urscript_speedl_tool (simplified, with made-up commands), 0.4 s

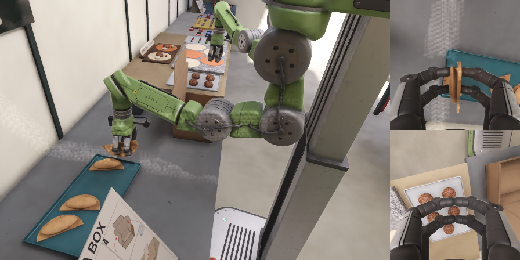R 140 503 1349, -4 99 -13, -34 -14 -93, 0, tips 19 -7 130, 18 6 131, -18 6 130, -18 -7 130. L -205 600 696, -1 100 0, -6 0 -100, 12, tips 19 15 130, 18 -13 130, -18 -16 130, -18 16 130. Base. Camera 697, 4 58 81, 100 -7 0

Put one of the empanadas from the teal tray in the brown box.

right: speedl(in_tool([0.000, 0.000, 0.000, 0.00, 0.00, 0.00]), a=5)
right: rq_move(255)
right: set_thumb([0.000, 0.000, 0.000])
right: set_index([0.000, 0.000, 0.000])
right: set_middle([0.000, 0.000, 0.000])
right: set_ring([0.000, 0.000, 0.000])
left: speedl(in_tool([0.227, -0.089, -0.041, 0.00, 0.01, 0.10]), a=5)
left: rq_move(255)
left: set_thumb([0.000, 0.000, 0.000])
left: set_index([0.000, 0.000, 0.000])
left: set_middle([0.000, 0.000, 0.000])
left: set_ring([0.000, 0.000, 0.000])
set_base([0.000, 0.000, 0.000])
